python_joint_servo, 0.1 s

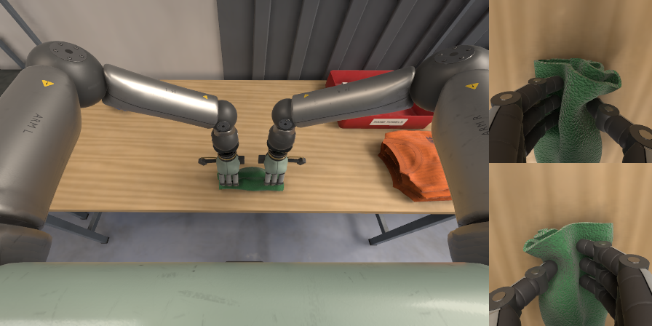R joints 93 20 -123 99 -58 -2 -13, 487 -103 835, 0 0 -100, -100 0 0, 24, tips 0 -24 145, 23 15 148, 0 18 148, -23 17 147. L joints 93 13 -123 95 -57 0 -9, 484 53 835, 0 -1 -100, 100 -1 0, 27, tips 0 27 145, 23 -17 148, 0 -18 148, -23 -18 148. Torso joints 782. Base. Head 0 57. Camera 125 0 1495, 54 0 -84, 0 -100 0
right.servo_j([1.618, 0.353, -2.139, 1.721, -1.014, -0.040, -0.222])
right.gripper.move(0.024)
right.move_thumb(0.000, -0.024, 0.145)
right.move_index(0.023, 0.015, 0.148)
right.move_middle(0.000, 0.018, 0.148)
right.move_ring(-0.023, 0.017, 0.147)
left.servo_j([1.619, 0.219, -2.141, 1.661, -1.003, -0.006, -0.153])
left.gripper.move(0.027)
left.move_thumb(0.000, 0.027, 0.145)
left.move_index(0.023, -0.017, 0.148)
left.move_middle(0.000, -0.018, 0.148)
left.move_ring(-0.023, -0.018, 0.148)
torso.move(0.782)
base.move(0.000, 0.000, 0.000)
head.move(0.000, 1.000)

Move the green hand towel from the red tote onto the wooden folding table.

right.servo_j([1.617, 0.353, -2.140, 1.721, -1.013, -0.041, -0.221])
right.gripper.move(0.074)
right.move_thumb(0.000, -0.052, 0.144)
right.move_index(0.023, 0.045, 0.146)
right.move_middle(0.000, 0.044, 0.146)
right.move_ring(-0.023, 0.044, 0.146)
left.servo_j([1.619, 0.218, -2.141, 1.661, -1.003, -0.006, -0.153])
left.gripper.move(0.075)
left.move_thumb(0.000, 0.051, 0.145)
left.move_index(0.023, -0.044, 0.147)
left.move_middle(0.000, -0.044, 0.147)
left.move_ring(-0.023, -0.044, 0.147)
